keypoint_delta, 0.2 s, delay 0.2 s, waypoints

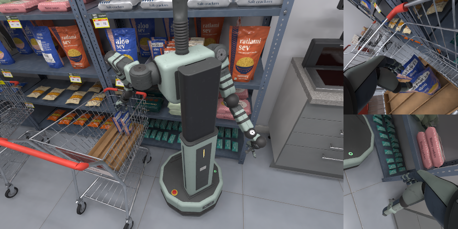R 454 1067 769, 20 97 -12, -15 15 98, 81, tips 13 -10 103, 18 89 104, 3 90 105, -11 90 102. L -452 896 1102, 0 100 2, 94 0 -33, 37, tips 13 -15 105, 18 -64 106, 3 -65 106, -11 -65 102. Base. Camera 1631, -5 67 74, 100 8 0

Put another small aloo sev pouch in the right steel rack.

R500500499499500501499499501 L493527497500500500500500500t500500500i500501500m500500500r500500500 B500500500
